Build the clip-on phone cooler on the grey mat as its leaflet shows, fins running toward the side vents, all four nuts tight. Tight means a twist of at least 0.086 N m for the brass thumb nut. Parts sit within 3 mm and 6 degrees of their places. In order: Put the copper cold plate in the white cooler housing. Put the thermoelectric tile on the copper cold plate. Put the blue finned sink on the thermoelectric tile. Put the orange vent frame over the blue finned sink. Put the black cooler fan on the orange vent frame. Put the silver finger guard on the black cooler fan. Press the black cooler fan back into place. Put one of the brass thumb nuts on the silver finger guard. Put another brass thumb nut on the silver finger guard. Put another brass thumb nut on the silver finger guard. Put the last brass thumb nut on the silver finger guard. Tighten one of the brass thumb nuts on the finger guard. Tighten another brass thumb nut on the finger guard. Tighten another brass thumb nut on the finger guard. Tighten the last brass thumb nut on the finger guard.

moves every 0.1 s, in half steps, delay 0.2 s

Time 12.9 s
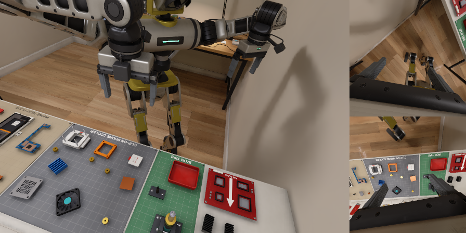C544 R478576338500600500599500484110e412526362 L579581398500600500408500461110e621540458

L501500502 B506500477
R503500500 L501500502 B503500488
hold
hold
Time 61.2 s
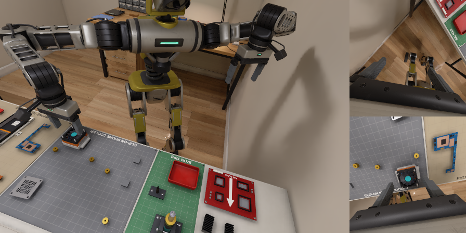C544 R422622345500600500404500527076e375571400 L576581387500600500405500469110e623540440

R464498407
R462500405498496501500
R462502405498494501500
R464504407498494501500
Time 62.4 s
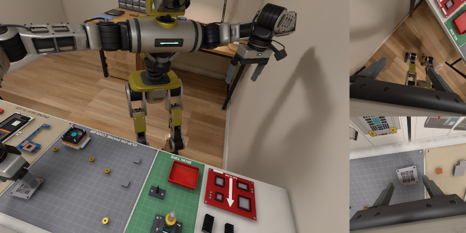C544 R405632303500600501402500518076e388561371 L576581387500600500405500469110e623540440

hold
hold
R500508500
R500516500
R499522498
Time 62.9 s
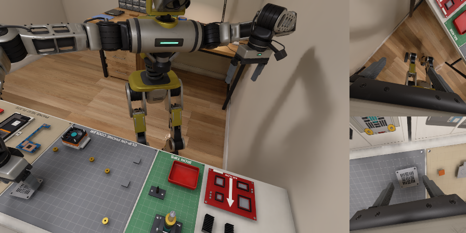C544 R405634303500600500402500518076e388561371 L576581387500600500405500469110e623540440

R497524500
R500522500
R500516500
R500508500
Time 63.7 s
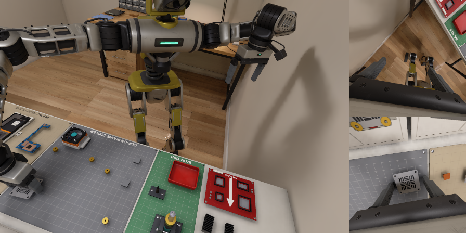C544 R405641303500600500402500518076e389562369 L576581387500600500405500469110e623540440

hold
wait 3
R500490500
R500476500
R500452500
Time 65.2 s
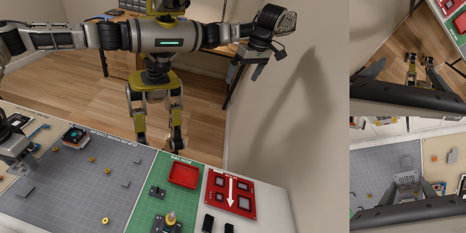C544 R409621313500600500402500520059e382562380 L576581387500600500405500469110e623540440

R538502595502506499500
R536502593e487528552
R537504588503504500500e487532549
R529516570503504500500e492526536
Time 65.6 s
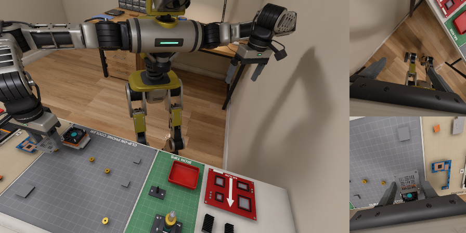C544 R417621332500600499403500524059e376567393 L576581387500600500405500469110e623540440

R519528549502504499500e494512529
R511532528e498502515
R505526512e500500506
R503514503e502500499
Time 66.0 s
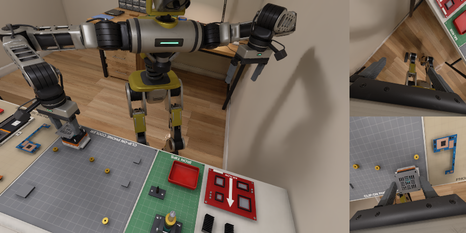C544 R423624347500600500404500527059e375572401 L576581387500600500405500469110e623540440

Re502502499
hold
hold
hold
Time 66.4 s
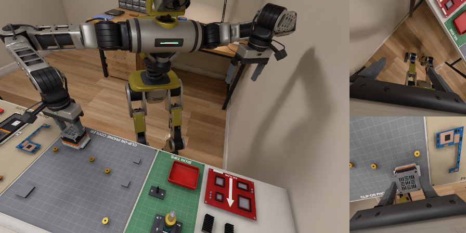C544 R424627349500600500404500527059e374572402 L576581387500600500405500469110e623540440

R499502498
R500504497500498500500
R502506499
R500506500
R500506500
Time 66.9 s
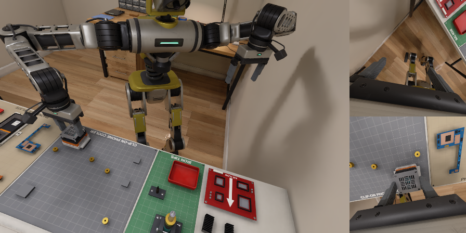C544 R424628348501600500404500527059e374572402 L576581387500600500405500469110e623540440

R500508500
R500508500
R500506500
hold
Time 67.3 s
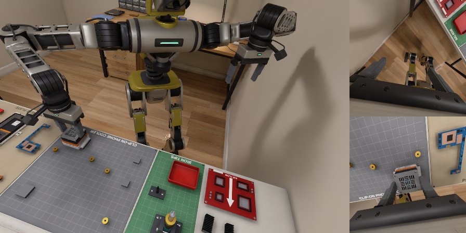C544 R424630348500600500404500526059e375572401 L576581387500600500405500469110e623540440

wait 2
R500502500
R500504500
R500506500
R500508500
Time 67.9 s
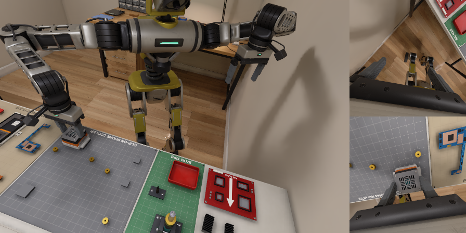C544 R424630348500600500404500526059e374572401 L576581387500600500405500469110e623540440

hold
hold
R500502500500500500500
hold
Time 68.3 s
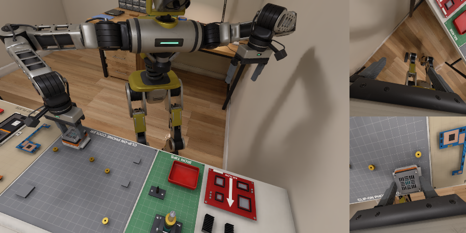C544 R424631348500600500404500526059e375571401 L576581387500600500405500469110e623540440

hold
R500500500
R500496500
R500494500
R500494500
R500496500
hold
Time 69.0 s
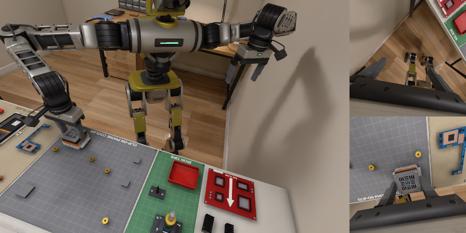C544 R424631348500600500404500526059e375572401 L576581387500600500405500469110e623540440

hold
hold
R500502500
R500506500
R500508500
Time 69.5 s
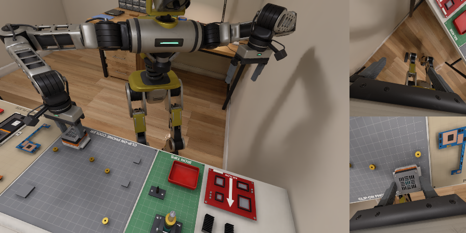C544 R424630348500600500404500526059e374572401 L576581387500600500405500469110e623540440

R500506500
hold
hold
R500502500500500500510
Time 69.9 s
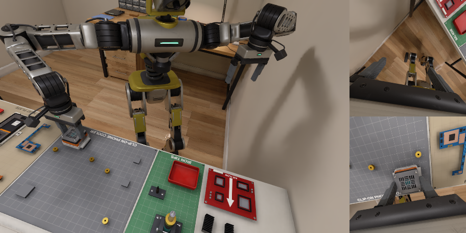C544 R424631348500600500404500526059e375571401 L576581387500600500405500469110e623540440

hold
hold
hold
hold
hold
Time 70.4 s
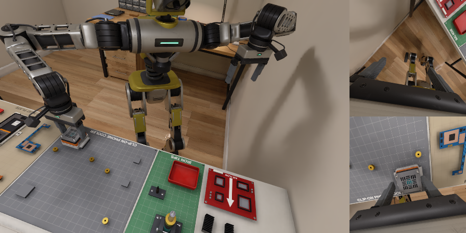C544 R424631348500600500404500526068e375571401 L576581387500600500405500469110e623540440

R499488498
R500474500500498500463
R506458495500490500500
R512450489500476500500
R521464479500448500500
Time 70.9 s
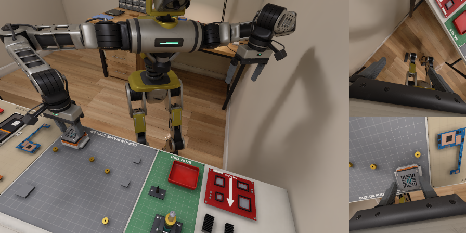C544 R424629348500600500403500526057e374571401 L576581387500600500405500469110e623540440

R529484472500420500500
R535496467500406500500
R539498466500402500500
R539500466500402500500
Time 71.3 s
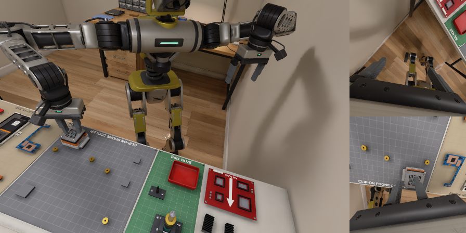C544 R429621344500600500402500481031e376568395 L576581387500600500405500469110e623540440

R538500464500402500500
R538500464499402498500e526474451 Le499500498
R536500466500402500500
R532504470500408500500
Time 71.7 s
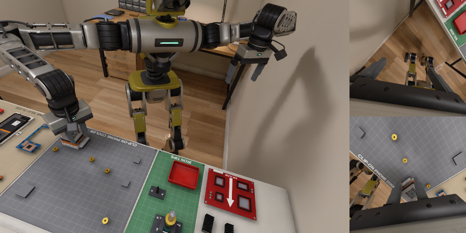C544 R437621336500600500439500421031e380563383 L576581387500600500405500469110e623540440

R527516476502420499500
R517540483499452498500
R509560489
R503556497500498500500
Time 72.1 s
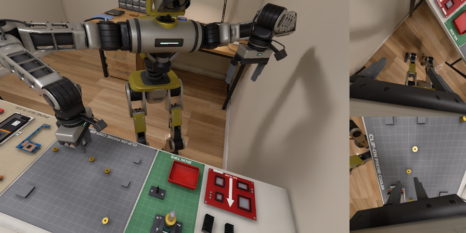C544 R443623330500600501492501400031e386559374 L576581387500600500405500469110e623540440

R502538499
R500518500
hold
hold
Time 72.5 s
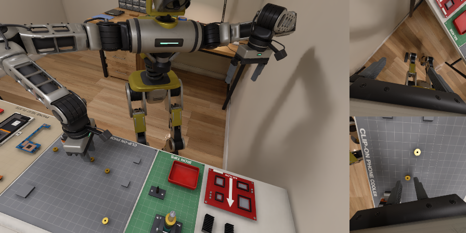C544 R444634329500600500500500400031e388560370 L576581387500600500405500469110e623540440

hold
R500508500
R500518500
R500526500
R500528500
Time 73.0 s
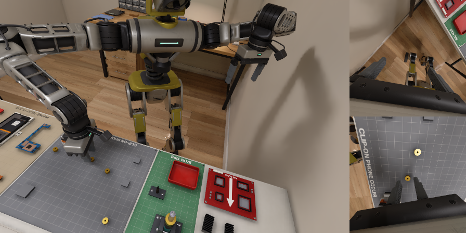C544 R444634329500600500500500400031e388561370 L576581387500600500405500469110e623540440

R500524500e503500495
R500518500e506496495
R500512500
hold
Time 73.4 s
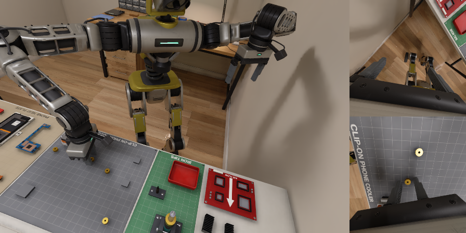C544 R444640329500600500500500400031e389561369 L576581387500600500405500469110e623540440

R500498500
R498500501500500500476
hold
R500500500
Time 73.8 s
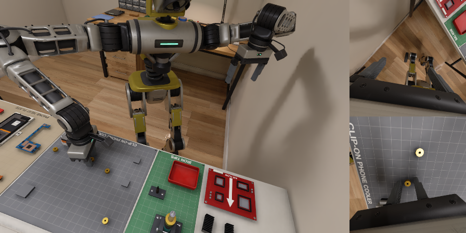C544 R444642329500600500500500400031e390561369 L576580387500600500405500469110e623541440

hold
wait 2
R500488500
R500474500500496500500
R500450500500472500500
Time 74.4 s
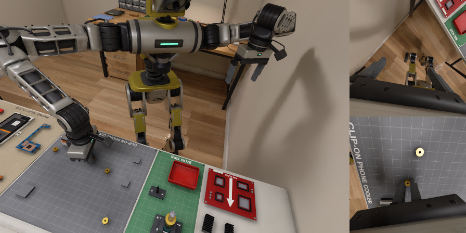C544 R444642329500600500500500400013e389561369 L576581387500600500405500469110e623541440

R500432500500446500500
R497420503500432500500
R489422509500430500500
R468444533500432500500
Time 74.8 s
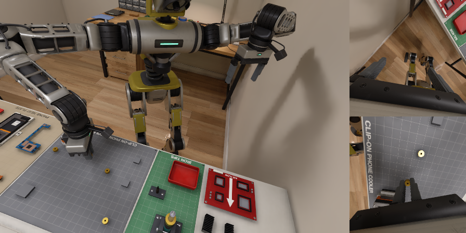C544 R444632329500600500520500402013e388560371 L576581387500600500405500469110e623541440

R448470556501432502500
R433488569501430502500
R430498575501430502500
R430502575501432502500
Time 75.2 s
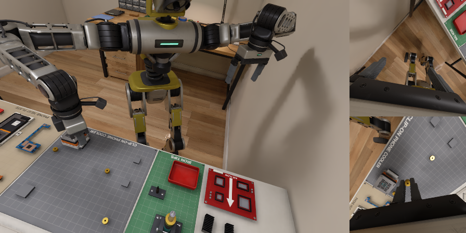C544 R438620336500600499565499424013e381562381 L576581387500600500405500469110e623541440

R433504572501432502500
R445518556501430502500
R462530539501430502500e497530566
R482532519501432502500e501516534
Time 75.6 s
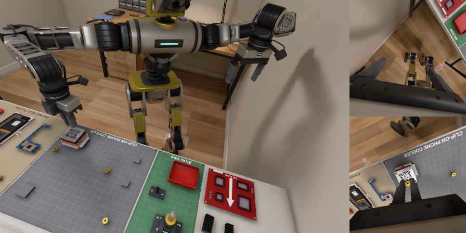C544 R425619349500600499592500460013e374574404 L576581387500600500405500469110e623541440

R494528508500436500500e500504518
R497518503500458500500e501496504
R500506500e500502503
Re500504500
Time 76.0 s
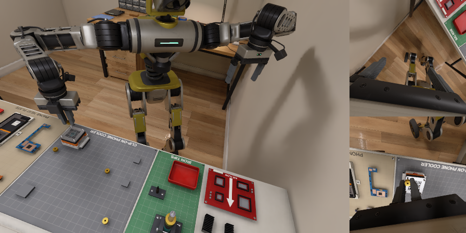C544 R418624356500600500600500509013e374577413 L576581387500600500405500469110e623540440

R500500500
hold
R500504500
R502508499
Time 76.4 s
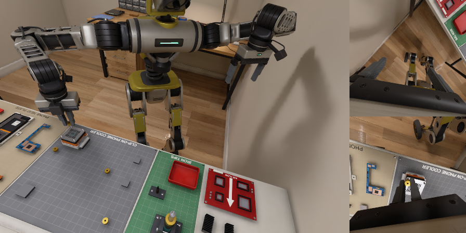C544 R418626357500600500598500522013e374578413 L576581387500600500405500469110e623540440

R502512499
R500512500
R500512500
R500510500
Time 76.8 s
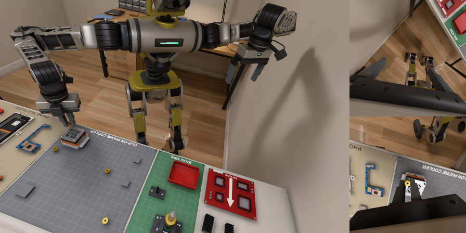C544 R418628356500600500598500521013e374577413 L576581387500600500405500469110e623540440

R500506500
hold
hold
R500506500500546500500
R500506500500592500500e502504499
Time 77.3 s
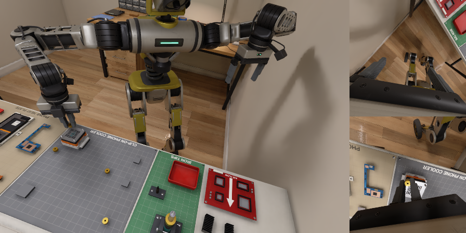C544 R418629356500600500598500521013e374577413 L576581387500600500405500469110e623540440

R500506500500612500500
R500506500502614499500e501508502
R500506500500616500500
R500506500500616500500e501508502
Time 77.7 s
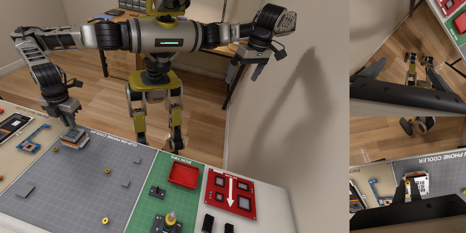C544 R418629356500600500595500469013e374577413 L576581387500600500405500469110e623540440

R500506500500614500500
R500506500500614500500
R500506500500616500500
R500506500499616498500
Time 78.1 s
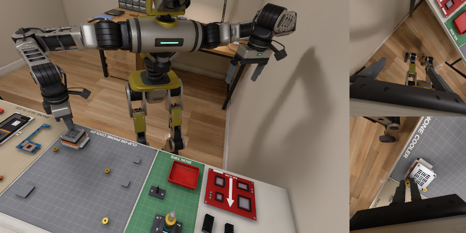C544 R418629356500600500550500414013e374578413 L576581387500600500405500469110e623540440

R500506500500616500500e498504504
R500506500500616500500
R500506500500614500500e500508503
R500506500500614500500
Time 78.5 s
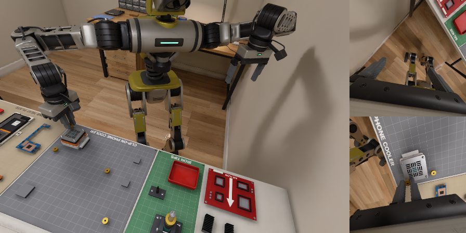C544 R418629356500600500460500409013e374578413 L576581387500600500405500469110e623540440

R500506500500616500500e501508502
R500506500500616500500
R500506500500616500500e499490498
R500506500500614500500
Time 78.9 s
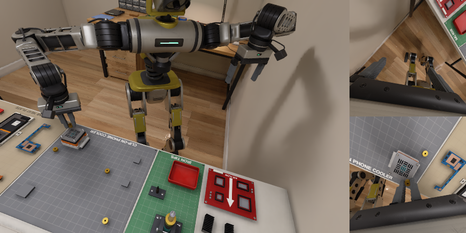C544 R418629356500600500405500469013e374579413 L576581387500600500405500469110e623540440

R500506500500614500500
R500506500500616500500e501506502
R500506500500616500500
R500506500500616500500e501510502
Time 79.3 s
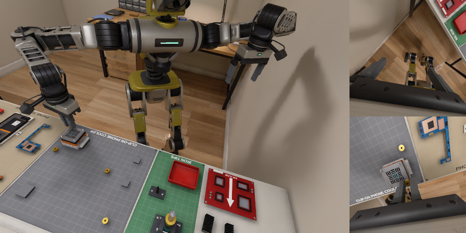C544 R418629356500600500408500540013e374577413 L576581387500600500405500469110e623540440

R500506500500614500500
R500506500500614500500
R500506500500616500500
R500506500500608500511
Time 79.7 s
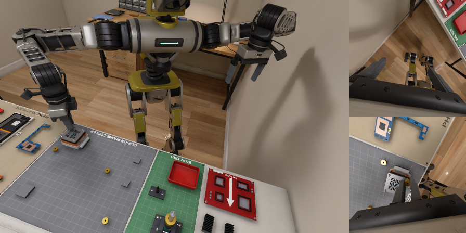C544 R418629356500600500479500598013e374579413 L576581387500600500405500469110e623540440

R500506500500568500500
R500504500500526500500
hold
hold
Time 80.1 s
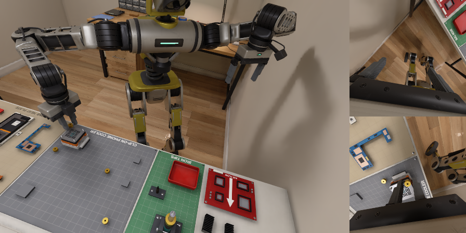C544 R418630356500600500547500588024e374578413 L576581387500600500405500469110e623540440

R500500500
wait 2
R500490500500482500500
R502476499500460500507
R512458489500438500500
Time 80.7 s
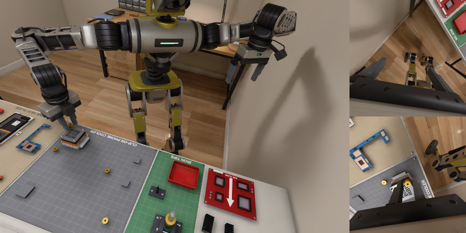C544 R418630356500600500549500587024e374578413 L576581387500600500405500469110e623540440

R526448478500422500500e503482449
R548464458500412500500e507466420
R566486439500410500500e516448393
R577498433501412502500
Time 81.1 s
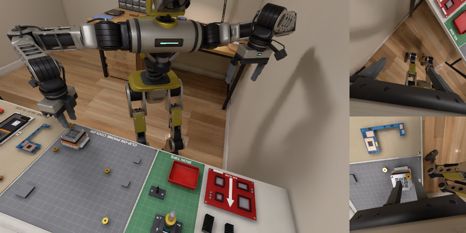C544 R421622354500600500509500600031e374576408 L576581387500600500405500469110e623540440

R577500433500412500500
R577500433499412498500
R578502432499412498500
R578502432500412500500e567454410
